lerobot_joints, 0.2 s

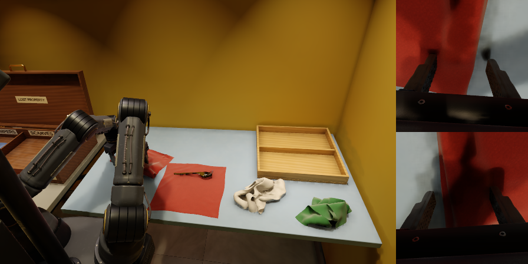R joints -22 55 -4 84 -20 50 -39, 518 -38 809, 0 0 -100, 96 -30 0, 72. L joints -44 73 -61 77 -136 -61 59, 558 93 809, -1 0 -100, -96 29 1, 66. Torso joints 465. Base. Camera -357 -533 1634, 81 18 -56, 17 -98 -7
{"right_j1.pos": -22.1, "right_j2.pos": 55.0, "right_j3.pos": -4.3, "right_j4.pos": 83.6, "right_j5.pos": -20.2, "right_j6.pos": 50.1, "right_j7.pos": -39.1, "right_grip.pos": 66, "left_j1.pos": -43.8, "left_j2.pos": 72.9, "left_j3.pos": -61.1, "left_j4.pos": 77.0, "left_j5.pos": -136.2, "left_j6.pos": -61.0, "left_j7.pos": 58.8, "left_grip.pos": 60, "t1.pos": 465.0, "forward.pos": 0.0, "left.pos": 0.0, "turn_left.pos": 0.0}

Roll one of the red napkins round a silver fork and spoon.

{"right_j1.pos": -21.8, "right_j2.pos": 56.3, "right_j3.pos": -4.5, "right_j4.pos": 83.9, "right_j5.pos": -20.5, "right_j6.pos": 48.4, "right_j7.pos": -38.9, "right_grip.pos": 66, "left_j1.pos": -43.3, "left_j2.pos": 74.0, "left_j3.pos": -60.4, "left_j4.pos": 77.1, "left_j5.pos": -135.4, "left_j6.pos": -59.7, "left_j7.pos": 58.5, "left_grip.pos": 58, "t1.pos": 465.1, "forward.pos": 0.1, "left.pos": 0.1, "turn_left.pos": 0.0}
